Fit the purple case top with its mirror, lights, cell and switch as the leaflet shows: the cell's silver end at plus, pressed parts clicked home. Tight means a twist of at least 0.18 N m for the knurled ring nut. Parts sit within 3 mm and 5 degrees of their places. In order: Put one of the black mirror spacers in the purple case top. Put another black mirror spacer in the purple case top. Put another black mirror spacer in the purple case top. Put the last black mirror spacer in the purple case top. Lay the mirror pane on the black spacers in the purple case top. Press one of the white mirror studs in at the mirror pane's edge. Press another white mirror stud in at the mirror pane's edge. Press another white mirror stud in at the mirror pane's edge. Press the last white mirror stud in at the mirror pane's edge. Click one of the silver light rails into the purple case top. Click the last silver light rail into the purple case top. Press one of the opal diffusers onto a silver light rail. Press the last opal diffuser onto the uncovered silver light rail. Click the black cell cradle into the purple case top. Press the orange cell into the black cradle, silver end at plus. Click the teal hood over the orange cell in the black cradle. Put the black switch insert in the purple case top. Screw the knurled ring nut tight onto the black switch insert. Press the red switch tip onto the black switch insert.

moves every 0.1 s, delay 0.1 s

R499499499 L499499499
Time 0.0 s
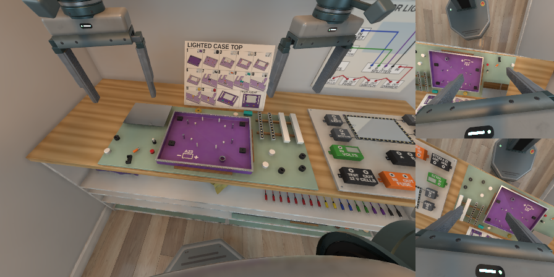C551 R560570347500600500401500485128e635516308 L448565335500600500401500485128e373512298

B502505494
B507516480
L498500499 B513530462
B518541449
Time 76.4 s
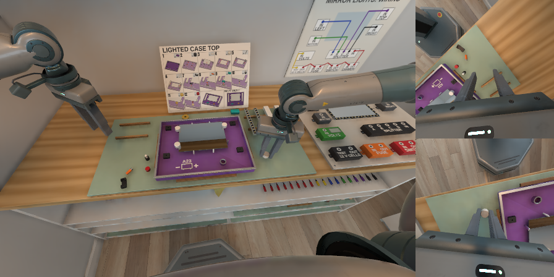C551 R555632336500600500403500525023e635543316 L411604342500600500410500543050e350541282

R456486523e457485536
R446496528e446492542
R443500530e443496540
R444501528
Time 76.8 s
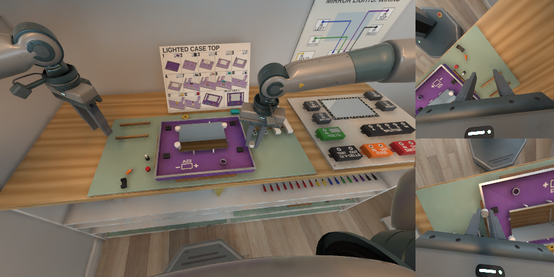C551 R542627343501600499403501525023e622537327 L411604342500600500410500543050e350541282

R449502526
R462507519
R477512512
R491511505
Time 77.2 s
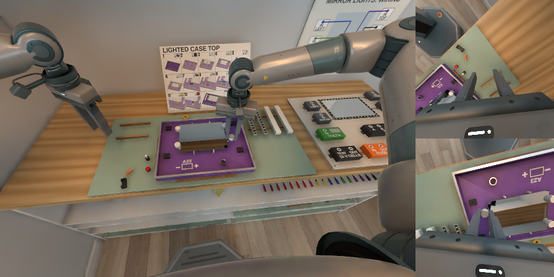C551 R523628354501600499403501525023e604537338 L411604341500600500410500543050e350541282

hold
hold
hold
hold
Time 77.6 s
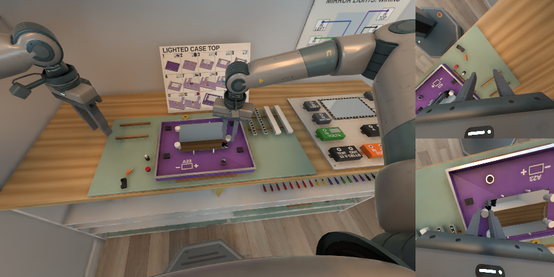C551 R521631355500600500403500525023e601539339 L411604341500600500410500543050e350541282

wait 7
R501499499
hold
hold
R501504499
R501508499
R501511499
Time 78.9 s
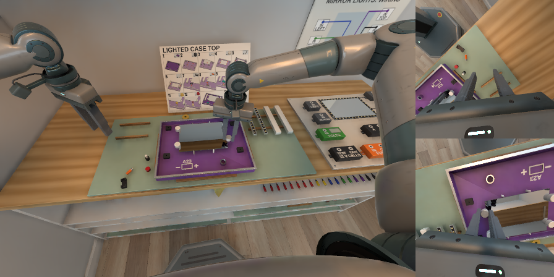C551 R521631354500600500403500525023e602539339 L411604341500600500410500543050e350541282

R500511499
R500508499
hold
hold
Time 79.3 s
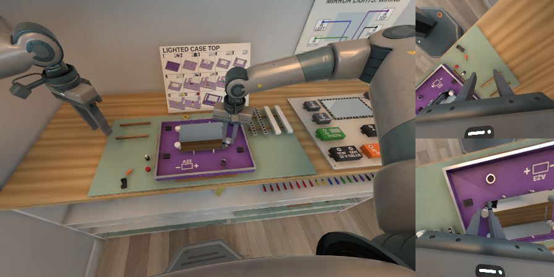C551 R521635354500600500403500525023e601542340 L411604341500600500410500543050e350541282

hold
R501502499
R501505499
R501507499
R501510499
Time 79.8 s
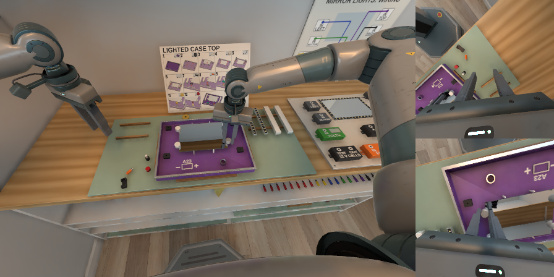C551 R521635355500600500403500525023e601542340 L411604342500600500410500543050e350541282

hold
R501508499
R501503499
R501498499e500497500
R501497499e499495500
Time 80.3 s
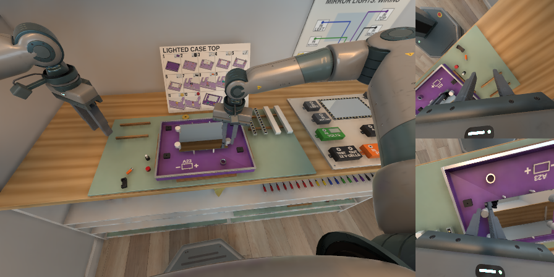C551 R521636355500600500403500525023e601543340 L411604342500600500410500543050e350541282

R501496499
hold
hold
hold
R501497499500500500511
